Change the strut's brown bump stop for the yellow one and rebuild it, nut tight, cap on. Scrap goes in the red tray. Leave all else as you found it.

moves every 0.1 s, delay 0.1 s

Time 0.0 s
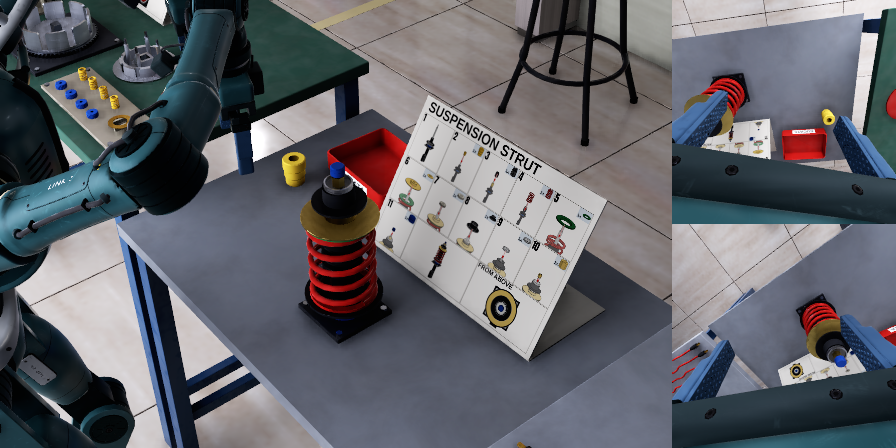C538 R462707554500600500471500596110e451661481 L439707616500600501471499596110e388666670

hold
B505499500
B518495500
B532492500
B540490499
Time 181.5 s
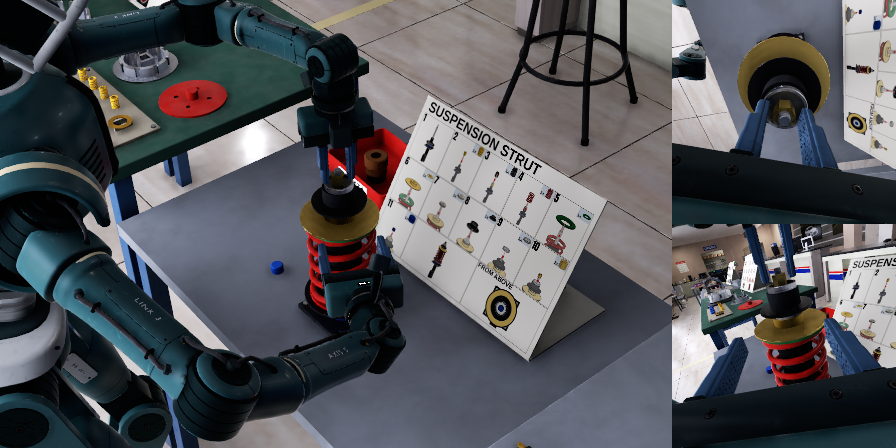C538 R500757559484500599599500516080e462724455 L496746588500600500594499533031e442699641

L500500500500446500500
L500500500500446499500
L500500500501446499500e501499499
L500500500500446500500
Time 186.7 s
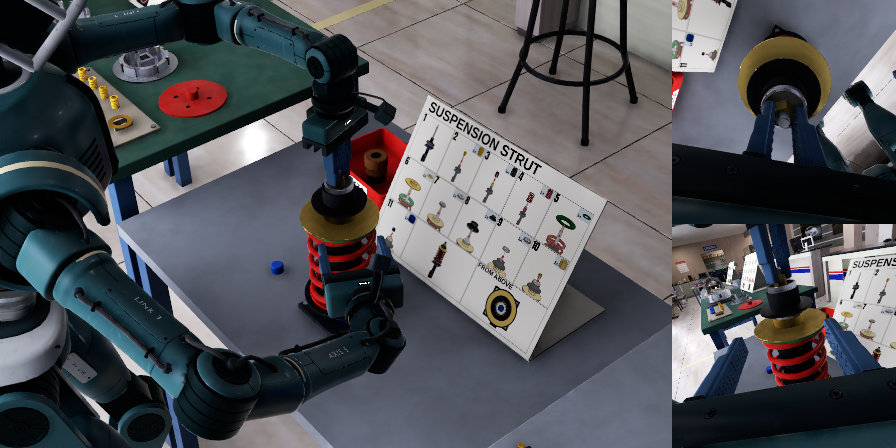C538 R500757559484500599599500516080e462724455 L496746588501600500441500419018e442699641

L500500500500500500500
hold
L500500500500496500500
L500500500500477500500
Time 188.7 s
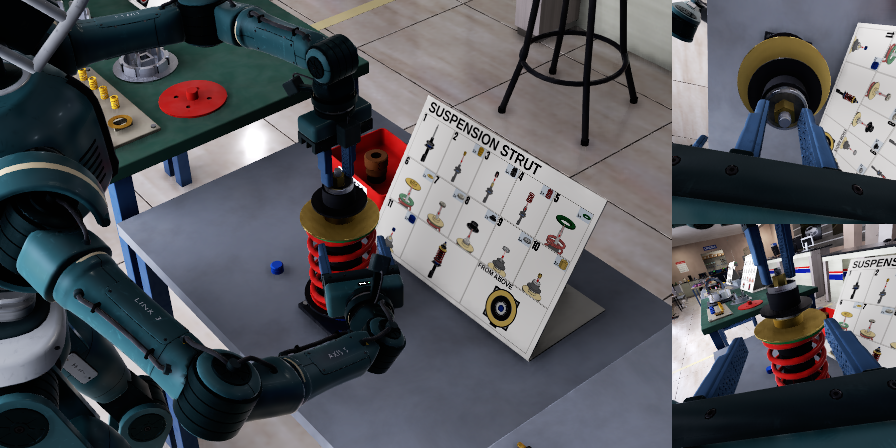C538 R500757559484500599599500516080e462724455 L496746588500600500574500567031e442699641

L500500500500446500500
L500500500501446499500
L500501500501446499500e500500500
L500500499500446500500
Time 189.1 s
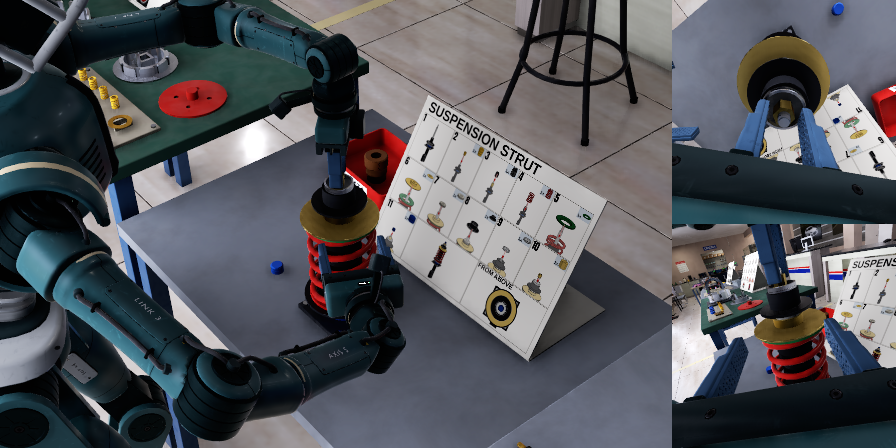C538 R500756559484500599599500516080e462724455 L496746588501600500503500600031e442700641

L500500500500446500500
L500500500500445499500e500499501
L500500500500445499500
L500499500500446499500
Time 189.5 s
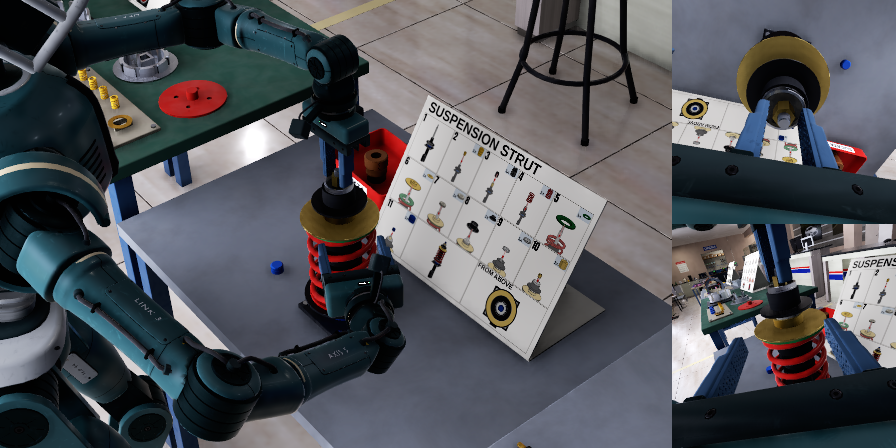C538 R500757559484500599599500516080e462724455 L496746588500600500430500571031e442700641

L500500500500450500500
L500500500500468500500
hold
hold
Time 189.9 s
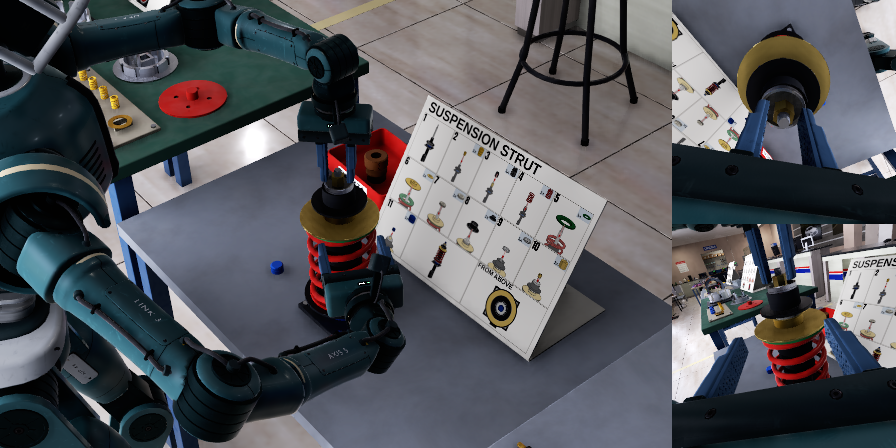C538 R500756559484500599599500516080e462725455 L496746588500600500401500512031e442701641

hold
L500500500500500500478
hold
hold
hold
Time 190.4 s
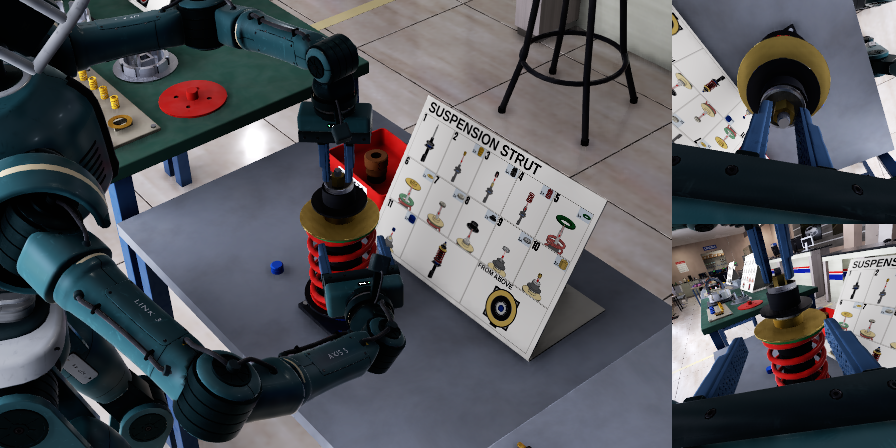C538 R500757559484500599599500516080e462725455 L496746588500600500401500510020e442701641

hold
hold
L500500500500512500500
L500501500500532500500e501497499
L500501500500547500500
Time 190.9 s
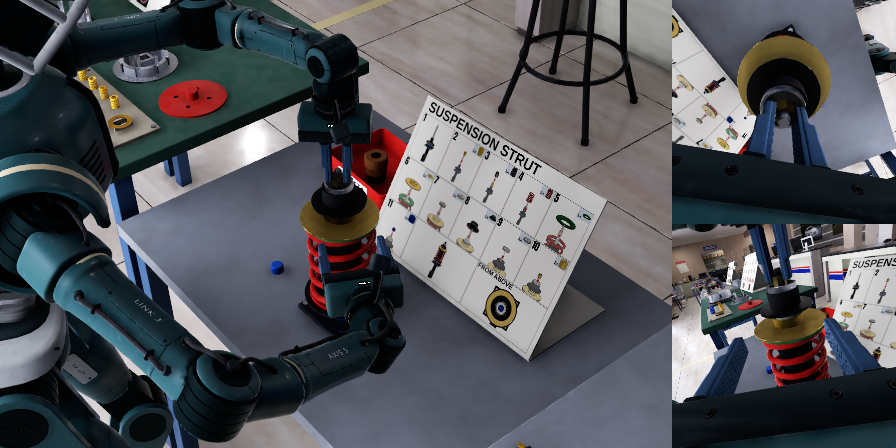C538 R500757559484500599599500516080e462725455 L496746588500600500401500517018e442701641

L500501500500552501500
L500501500500552501500
L500501500500552501500
L500501500500553501500e501496500
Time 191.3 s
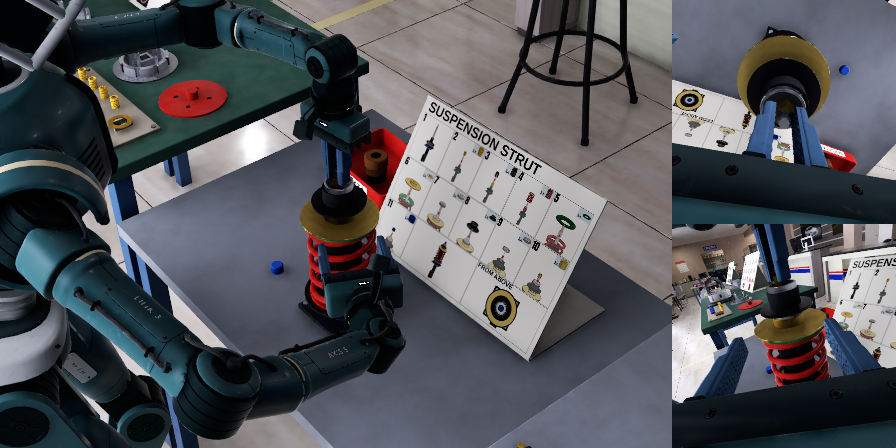C538 R500757559484500599599500516080e462724456 L496746588501600500437500578018e442700641

L500501500500552501500
L500501500500552501500
L500501500500553502500
L500501500500553502500
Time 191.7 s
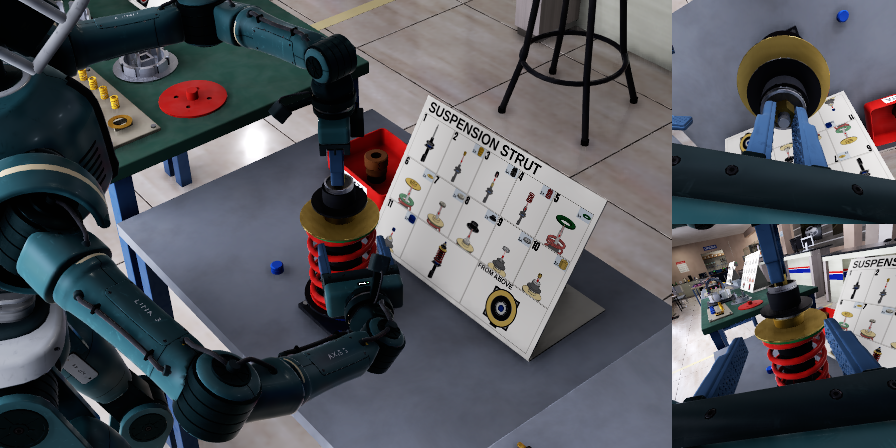C538 R500756559484500599599500516080e462725455 L496746588501600500510500599018e442700641

L500501499500553501500e500497500
L500501499500552501500
L500501499500552501500
L500501499500552501500
